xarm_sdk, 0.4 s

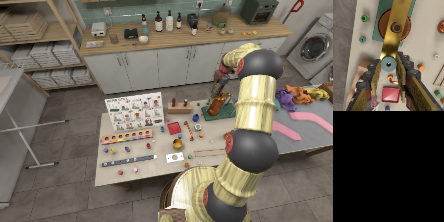R 690 -183 1111, -1 0 -100, -91 -40 1, 27. Base. Camera 51 187 1895, 53 -2 -85, -3 -100 0
arm.set_servo_cartesian([689.9, -182.9, 1110.7, 179.4, 0.3, -66.2])
arm.set_gripper_position(174)
base.move(0.0, 0.0, 0.0)

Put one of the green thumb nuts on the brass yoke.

arm.set_servo_cartesian([690.3, -184.4, 1089.4, 179.8, 0.1, -66.1])
arm.set_gripper_position(107)
base.move(0.0, -0.1, 0.0)
